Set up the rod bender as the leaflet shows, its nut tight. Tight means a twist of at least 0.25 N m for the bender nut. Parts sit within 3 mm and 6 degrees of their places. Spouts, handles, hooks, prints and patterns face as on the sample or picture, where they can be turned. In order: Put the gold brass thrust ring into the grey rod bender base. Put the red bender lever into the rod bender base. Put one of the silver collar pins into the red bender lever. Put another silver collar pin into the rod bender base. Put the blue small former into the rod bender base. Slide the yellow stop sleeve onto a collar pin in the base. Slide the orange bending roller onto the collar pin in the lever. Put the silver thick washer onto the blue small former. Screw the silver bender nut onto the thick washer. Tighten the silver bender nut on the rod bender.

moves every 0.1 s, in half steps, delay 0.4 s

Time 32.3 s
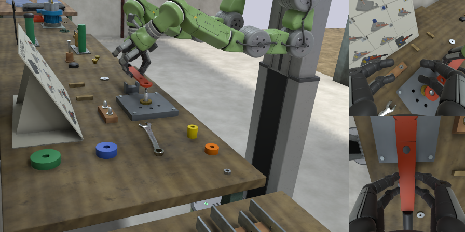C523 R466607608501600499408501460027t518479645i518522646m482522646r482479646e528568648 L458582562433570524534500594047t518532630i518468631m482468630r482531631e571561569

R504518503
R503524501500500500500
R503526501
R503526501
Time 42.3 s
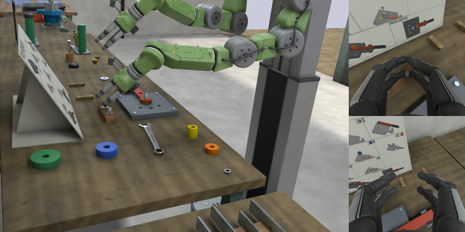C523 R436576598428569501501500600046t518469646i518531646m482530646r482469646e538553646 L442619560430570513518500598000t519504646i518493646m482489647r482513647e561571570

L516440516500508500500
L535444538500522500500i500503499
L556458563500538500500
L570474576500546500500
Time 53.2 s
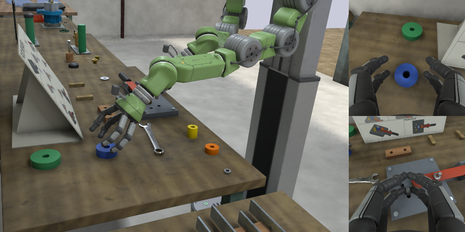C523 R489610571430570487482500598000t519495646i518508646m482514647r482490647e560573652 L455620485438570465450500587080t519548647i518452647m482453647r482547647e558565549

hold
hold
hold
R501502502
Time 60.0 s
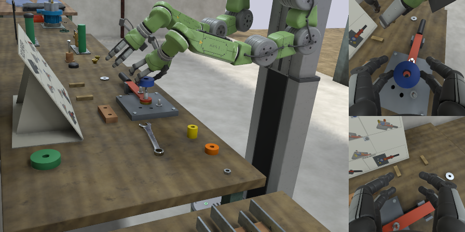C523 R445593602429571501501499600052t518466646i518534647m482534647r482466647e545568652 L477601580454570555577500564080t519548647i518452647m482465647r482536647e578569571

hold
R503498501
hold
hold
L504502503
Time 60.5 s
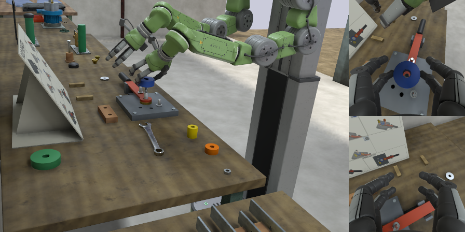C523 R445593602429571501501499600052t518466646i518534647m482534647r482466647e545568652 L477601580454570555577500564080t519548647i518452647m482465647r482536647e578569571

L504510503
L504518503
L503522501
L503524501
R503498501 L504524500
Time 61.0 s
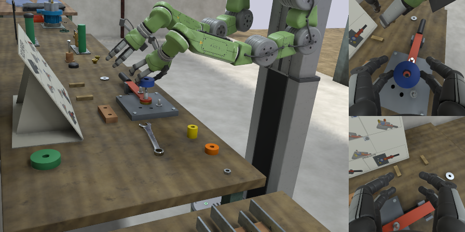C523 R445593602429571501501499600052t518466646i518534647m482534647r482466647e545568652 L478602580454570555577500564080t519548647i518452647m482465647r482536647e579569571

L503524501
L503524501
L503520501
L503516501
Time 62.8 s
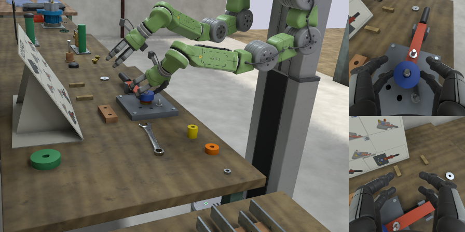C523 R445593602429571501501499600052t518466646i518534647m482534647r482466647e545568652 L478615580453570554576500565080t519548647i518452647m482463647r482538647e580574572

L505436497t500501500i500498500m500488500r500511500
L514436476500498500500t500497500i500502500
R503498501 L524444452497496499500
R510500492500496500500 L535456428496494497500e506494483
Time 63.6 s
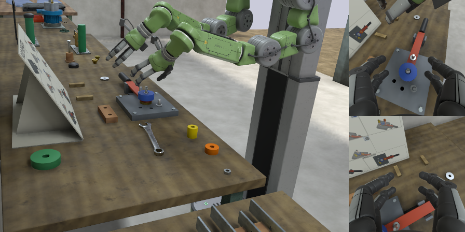C523 R446593602429571501501499600052t518466646i518534647m482534647r482466647e546568652 L481598572451571552573501568088t519551647i518448647m482450647r482550647e582568569

R569510427500472500500 L558494406495486496500e516494480
R572512423499470498500e512500500 L561496409498484497500e516502480
R573516422499470498500e510498497 L565498411498482497500e519510480
R573514422500470500500 L569500414498478497500e522508486
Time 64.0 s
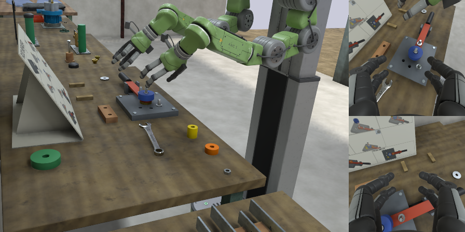C523 R454595592430571492488500599052t518466646i518534647m482534647r482466647e550570652 L492595551450573546568500574087t519551647i518448647m482449647r482551647e585569565

R573512425498470501500 L571500417499476498500
R571514426499470498500 L574500420500476500500
R572514423499470498500 L577498420498474501500
R570512424499470498500 L579502424500470500500
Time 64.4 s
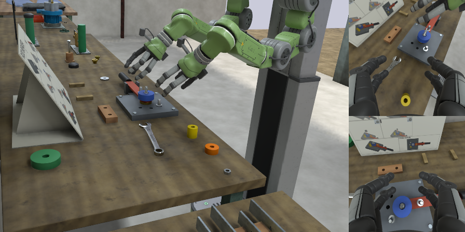C523 R470598574433571477467499594052t518466646i518534647m482534647r482466647e554570651 L505594531446575538557500582087t519551647i518448647m482449647r482551647e590570561

R570512424499468498500 L579502428500470500500
R570514424499468498500 L574502436500472500500
R570514424498470501500 L563502444498474501500
R572514423497470499500 L547502460498482501500
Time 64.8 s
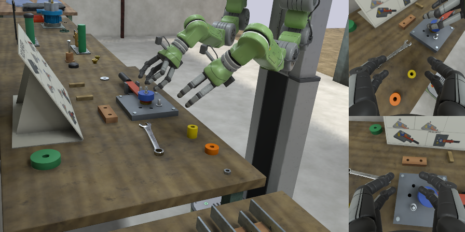C523 R486601557440571463447499585052t518466646i518534647m482534647r482466647e556571648 L522594512439575527540500591087t519551647i518448647m482449647r482551647e596570560

R571516426499470498500 L529502477500490500500
R567522428499470498500 L514500492500494500500
R562528431499472498500 L504498500
R547534449497480499500
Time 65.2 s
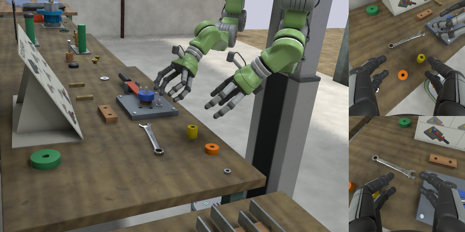C523 R502604539450571451429499571052t518466646i518534647m482534647r482466647e558571641 L537595498434574514521500598087t519551647i518448647m482449647r482551647e600570560

R533538465498486501500
R517534486500492500500
R506526499499496498500
R501514502
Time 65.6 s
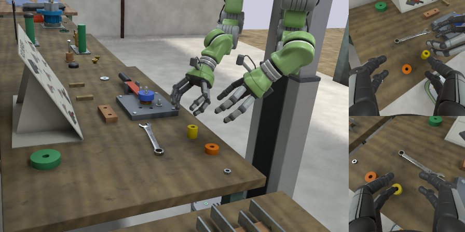C523 R516610523462572442416500555052t518466646i518534647m482534647r482466647e559572634 L539595495434574512518500598087t519551647i518448647m482449647r482551647e601570560

hold
hold
hold
hold
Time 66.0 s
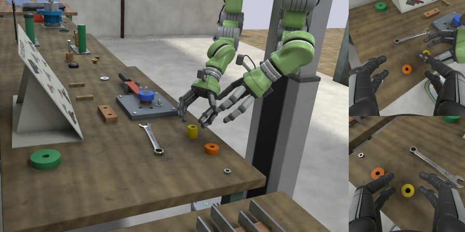C523 R520617519465572440414500550052t518466646i518534647m482534647r482466647e559573633 L539595495434574512518500598087t519551647i518448647m482449647r482551647e601570560

R500498504
R498498505 L500498504
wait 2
R501498502
hold
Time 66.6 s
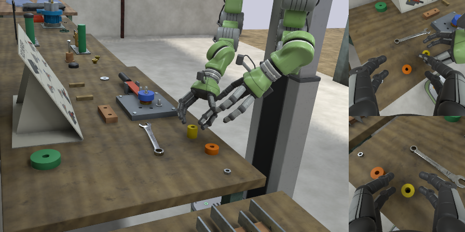C523 R520617519465572440413500550052t518466646i518534647m482534647r482466647e559573633 L539595495434574512518500598087t519551647i518448647m482449647r482551647e601570560

R501500502
R501508502
R502518503
R502520503
R502516503
R501508502
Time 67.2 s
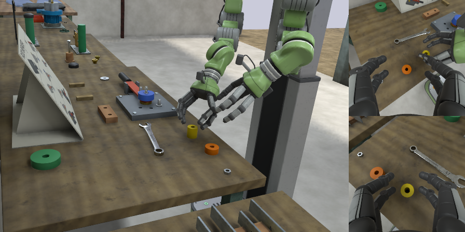C523 R519618519465572440413500550052t518466646i518534647m482534647r482466647e559573633 L539595496434574512518500598087t519551647i518448647m482449647r482551647e601570560

hold
hold
hold
Rm500488501r500511501
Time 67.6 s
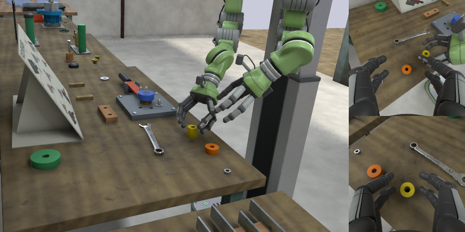C523 R519622519465572440413500550052t518466646i518534647m482534647r482466647e559575633 L539595496434574512518500598087t519551647i518448647m482449647r482551647e601570560

Rm500481496r500518496
Rm500481496r500518496
Rm500482494r500518494
Rm500482493r500518493
hold
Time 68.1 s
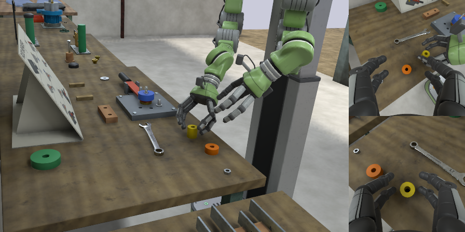C523 R519622519465572440413500550052t518466646i518534647m482526647r482474647e559575633 L539595496434574512518500598087t519551647i518448647m482449647r482551647e601570560

hold
Rr500517494
hold
hold
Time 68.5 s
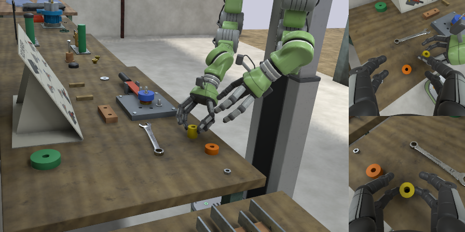C523 R519622519465572440413500550052t518466646i518534647m482522645r482478645e559575633 L539595496434574512518500598087t519551647i518448647m482449647r482551647e601570560

R500484504 L496506505t500493500i500505500m500504500r500496500
R498470508500502500500 L491518505t500487500i500510500m500510500r500491500
R490456524500510500500 L485536506i500511500m500511500r500489500
R478446542500520500500 L476552506t500497500i500505500m500505500r500495500
R465450565500532500500 L473564508t500497499i500512499m500511499r500489499
R455460584500540500500 L477570508t500499500i500502500m500502500r500499500
R451470594501544502500 L487566505t500495499i500507499m500507499r500493499
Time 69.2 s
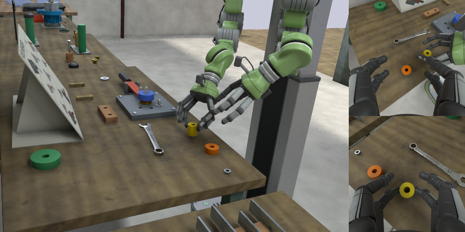C523 R519618520464572440414500551052t518466646i518534647m482522645r482478645e559574634 L537598496434574512518500598072t519543647i518454647m482455647r482546647e600572560

R450474595501548502500 L493554504t500499500i500499500m500499500r500501500
R449478593500548500500 L499538503r500500499
R449480593500548500500e499486523 L502524503r500501500e501516502
R449482593503548501500e499486519 L502510503m500499500e500512500
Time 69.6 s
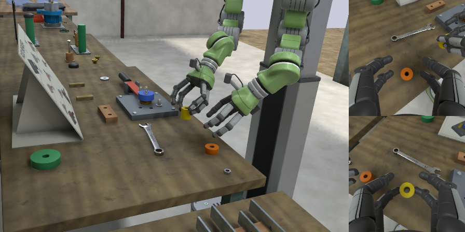C523 R510609535451572450429500571052t518466646i518534647m482522645r482478645e560573642 L532613497434574513518499598060t519539647i518463647m482463647r482538647e600578561

R450486592503544501500
R457502579501538502500 L501498502
R469516559501530502500
R483526535503518501500
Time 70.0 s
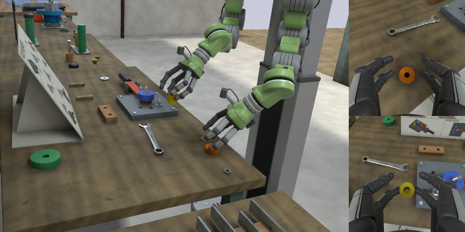C523 R499604556437571470457501590052t518466646i518534647m482522645r482478645e560572648 L531621497434574512518500598059t519538646i518463646m482463647r482537646e600581562

R494524515500508500500
R498514505
hold
R502498503
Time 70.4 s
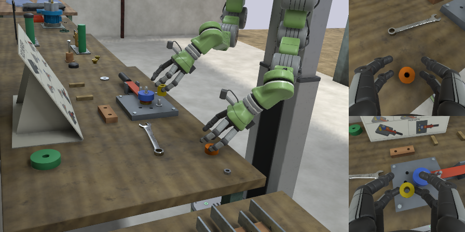C523 R490606571431571487481500598052t518466646i518534647m482522645r482478645e560573651 L531621497434574512518500598059t519538646i518462646m482462647r482538646e600581562

hold
hold
R500502504
R500506504
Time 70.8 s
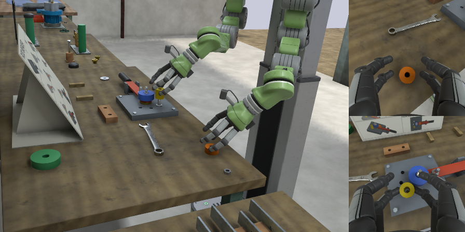C523 R489609571431571488483500599052t518466646i518534647m482522645r482478645e560574651 L531621497434574512518500598059t519538646i518462646m482462647r482538646e600581562

R500508504
R501508502
R501510502
R502510503
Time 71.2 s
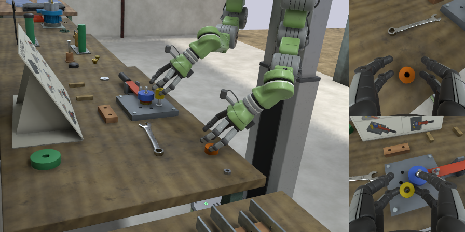C523 R489609572431571488483500599052t518466646i518534647m482522645r482478645e560574651 L531621497434574512518500598059t519538646i518462646m482462647r482538646e600581562

R502510503
R502508503
R501508502
R501508502
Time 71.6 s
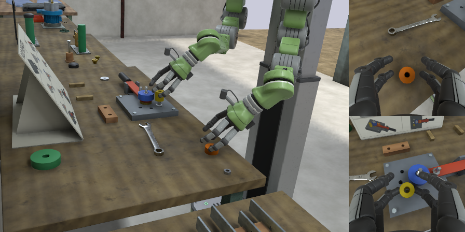C523 R489612572431571488483500599052t518466646i518534647m482522645r482478645e560575651 L531621497434574512518500598059t519538646i518462646m482462647r482538646e600581562

R502508503
R502508503
R502506503
hold
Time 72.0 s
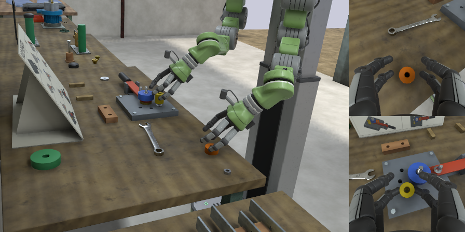C523 R489614572431571488483500599052t518466646i518534647m482522645r482478645e560575651 L531621497434574512518500598059t519538646i518462646m482462647r482538646e600581562

hold
hold
hold
L501508502
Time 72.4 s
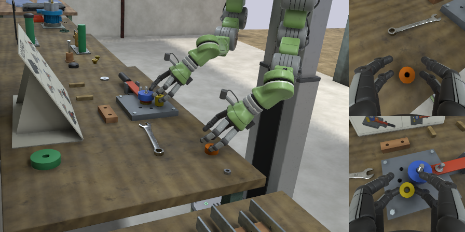C523 R489616572431571488483500599052t518466646i518534647m482522645r482478645e560576652 L531621497434574512518500598059t519538646i518462646m482462647r482538646e600581562

L503518501
L504520503
L504516503
hold
L501500502
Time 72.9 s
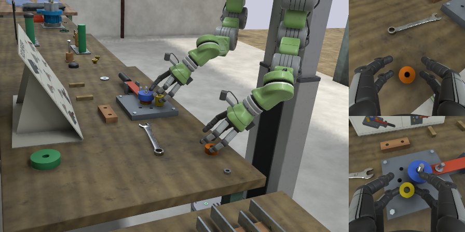C523 R489616572431571488483500599052t518466646i518534647m482521645r482478645e560576652 L531623497434574512518500598059t519538646i518462646m482462647r482537646e600582562

hold
hold
Lm500513501r500488501
Lm500517498r500483498
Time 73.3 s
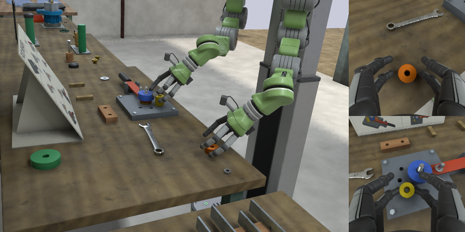C523 R489616572431571488483500599052t518466646i518534647m482521645r482478645e560576652 L532625497434574512518500598059t519538646i518462646m482462647r482537646e600582562

Lm500519496r500481496
Lm500518495r500482495
Lm500518494r500482494
hold
Lr500482494
hold
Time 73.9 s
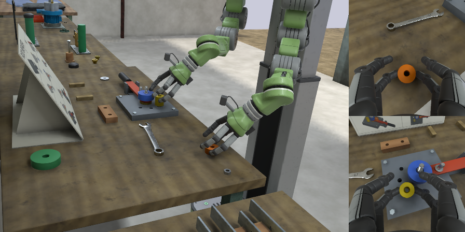C523 R489616572431571488483500599052t518466646i518534647m482521645r482478645e560576652 L532626497434574512518500598059t519538646i518462646m482474646r482526646e600582562

hold
R499500503500498500500m500491497r500509497 L499486503
R499500503500496500500m500499500r500501500 L497472506500502500500
R501498502500496500500t500499500i500501500m500501500r500499500 L482454517499506498500
R501496502500496500500t500498500i500502500m500501500r500498500 L465442528500510496500
R499486503t500497500i500503500m500502500r500498500 L446442546498516492500
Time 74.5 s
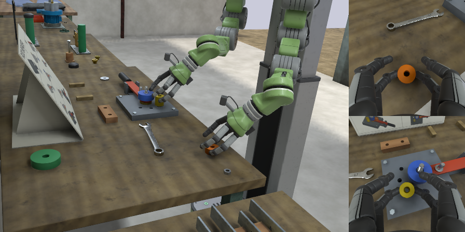C523 R489616572431571488482500598052t518466646i518534647m482522645r482478645e560576652 L532625497434574512518500598059t519538646i518462646m482474646r482526645e600582562

R498472505500500500500t500496500i500504500m500502500r500498500 L431450561498522492500
R492454514501512497500t500498500i500503500m500503500r500497500 L425458567498522492500
R482442526501526493500t500500501i500501500m500504500r500496500 L424466570498522492500
R468450541500544488500t500502500i500499500m500510501r500491501 L425472574496520493500
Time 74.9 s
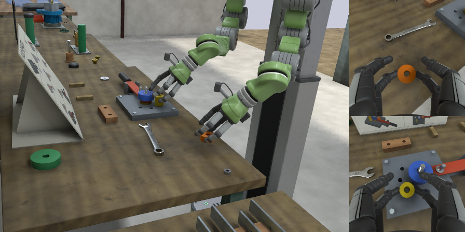C523 R489615572432572486480500598055t518464646i518535647m482524645r482476645e560576652 L524614503437576516525500597059t519538646i518462646m482474646r482526645e597578561

R457464554500560484500r500491501 L427476578496518493500
R452476561497566483500t500501500m500508501 L430478580497516495500
R449484565496568484500 L434480583498514497500e466494510
R448490568496568484500r500498500 L439484587498512497500e469498515
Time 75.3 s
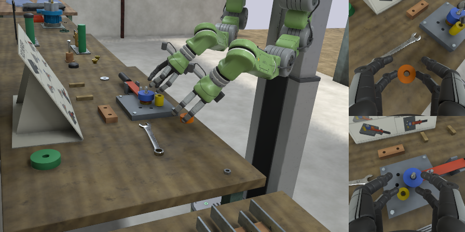C523 R485605577434575499498500600058t518463647i518537647m482528646r482472645e557571648 L508607518446581524540500592059t519538646i518462646m482474646r482526645e590574561

R450492567491568484500 L443486591499508498500e471498518
R450494567489566485500 L448486595500506500500e478500522
R451494568489566488500 L453488597501504502500
R451494568485566490500 L460488600503502505500
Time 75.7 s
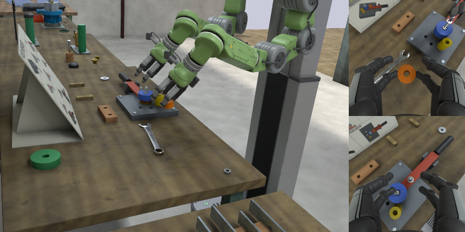C523 R474602591451583526547500588057t518464647i518537647m482536647r482465646e547563639 L493604536452583528550500587059t519538646i518462646m482474646r482526645e583572563

R449496569485566490500 L465490602504500507500
R449496569484566493500 L468490603505500509500
R451496568484566495500 L470492602507500508500
R452498570483566498500 L474498601508498510500
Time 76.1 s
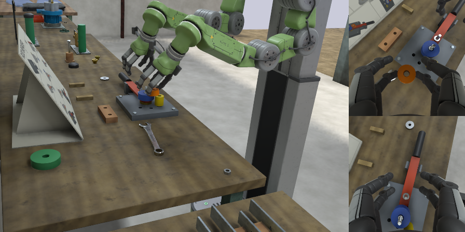C523 R464601606476590537584500554057t519464647i518537647m482536647r482464646e533556637 L482602557452583529552500585059t519538646i518462646m482474646r482526645e579572569

R450498571482564501500 L478504600507498512500
R450498571481566504500 L483516585506498510500
R454500569482566505500e455492543 L488528561505498509500
R454500569485564506500e460498543 L496530534e506510506
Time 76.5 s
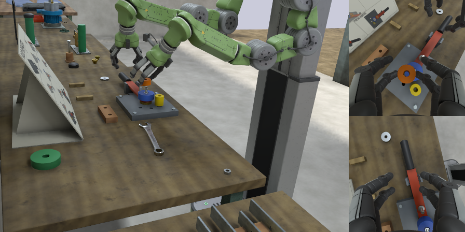C523 R453601621499595532600499506057t518464647i518537647m482536647r482464646e519552641 L474600579447579532551500586059t519538646i518462646m482474646r482526645e580574575

R454500569484566509500 L501526513
R454498569486566512500 L503514501
R456498568489564513500
R460500564489560513500
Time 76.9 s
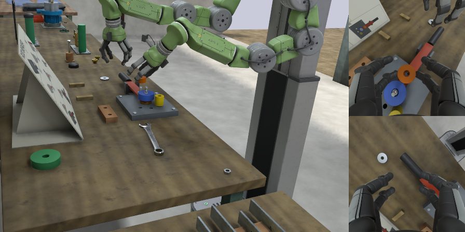C523 R442601636509598517590499457057t519464647i518537647m482536647r482464646e509552651 L471606593442574534550500586059t519538646i518462646m482474646r482526645e582577579

R467500555491552512500
R476498539494538510500
R487498521499522507500
R496498509500510504500
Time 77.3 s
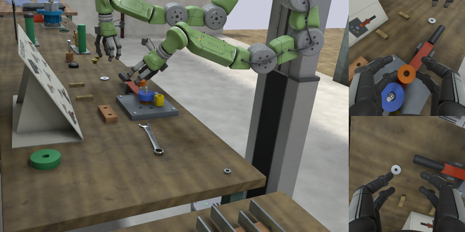C523 R431602650505600503559500420057t519464647i518537647m482536647r482464646e503557661 L471608594442574534550500586059t519538646i518462646m482474646r482526645e582578579

L503498498
hold
hold
hold
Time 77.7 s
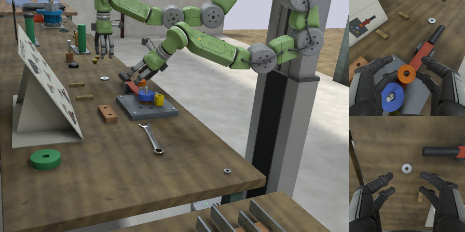C523 R427602656500600500542500409057t518464647i518537647m482536647r482464646e501559664 L471608594442574534550500586059t519538646i518462646m482474646r482526645e582578579

hold
R505498497 L503498498
R507498496
hold
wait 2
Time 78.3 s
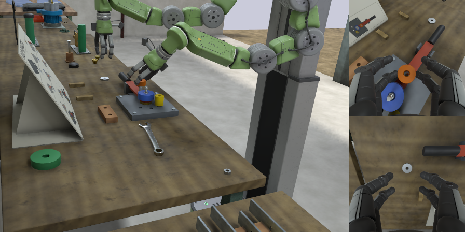C523 R427602656500600500542500409057t518464647i518537647m482536647r482464646e502559664 L471608594442574534550500586059t519538646i518462646m482474646r482526645e582578579

L504500500
L504504500
L504508500
L504508500
L504510500
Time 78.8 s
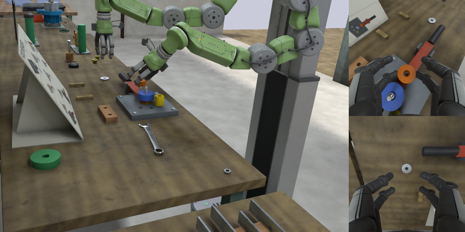C523 R427602656500600500542500409057t519464647i518537647m482536647r482464646e502559664 L471608593442574534550500586059t519538646i518462646m482474646r482526645e583578579

L503510501
L503510501
L502508499
L503508498
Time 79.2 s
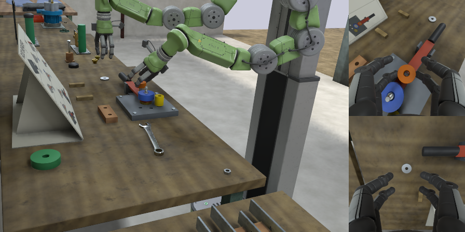C523 R427602656500600500542500409057t519464647i518537647m482536647r482464646e502559664 L471610594442574534550500586059t519538646i518462646m482474646r482526645e583579579

L503508498
L504510500
L503510501
L503508501
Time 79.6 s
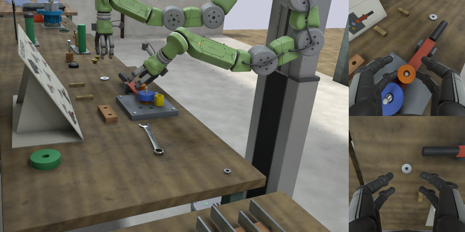C523 R427602656500600500542500409057t519464647i518537647m482536647r482464646e502559664 L471613594442574534550500586059t519538646i518462646m482474646r482526645e583580579

hold
hold
Rt500499500
Rt500494501i500505501m500506501r500494502
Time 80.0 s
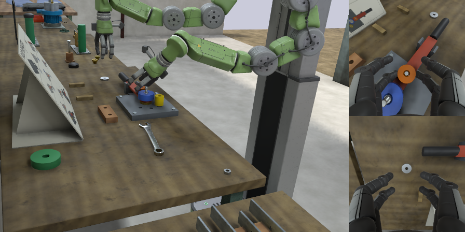C523 R427602656500600500542500409057t519464647i518537647m482536647r482464646e502559664 L471615594442574534550500586059t519538646i518462646m482474646r482526645e584580579

Rt500482503i500517502m500518503r500482503
Rt500471502i500530501m500530502r500470502
Rt500471500i500532499m500532499r500468499
Rt500479497i500523497
Rt500489497
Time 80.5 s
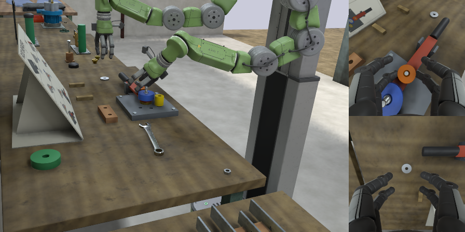C523 R428602656500600500542500409068t519458648i518541648m482542648r482458648e502559664 L471615594442574534550500586059t519538646i518462646m482474646r482526645e584580579

hold
hold
hold
R504506500t500506500i500497500m500498499r500502499 L502498499500498500500m500513496r500487496
